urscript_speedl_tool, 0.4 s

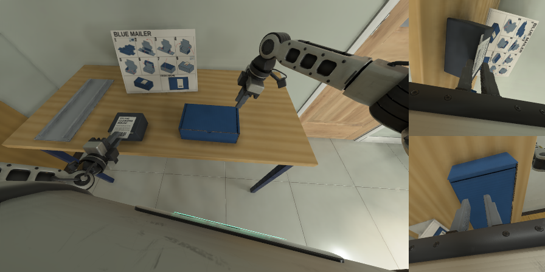R 136 372 412, -26 97 3, -9 0 -100, 26. L -345 449 298, 3 31 95, 0 -95 31, 15. Base. Head 12 56. Camera 533, 0 83 56, 100 0 0

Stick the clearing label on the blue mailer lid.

speedl(in_tool([0.000, 0.000, 0.000, 0.00, 0.00, 0.00]), a=5) # right
rq_move(195) # right
speedl(in_tool([0.000, 0.002, -0.001, 0.00, 0.00, 0.00]), a=5) # left
rq_move(255) # left
set_base([0.000, 0.000, 0.000])
set_head([0.00, 0.00])
